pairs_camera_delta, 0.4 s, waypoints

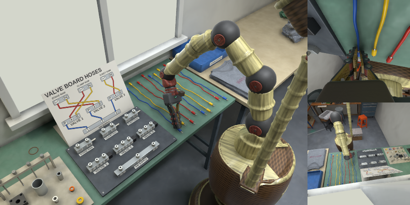R 129 120 1355, 20 98 7, 77 -20 60, 7. Base. Camera 1049, -1 -72 -69

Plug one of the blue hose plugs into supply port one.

position x=+1 y=+1 z=+1 rotation rx=+0.1 ry=+0.1 rz=-0.1 grip=-7
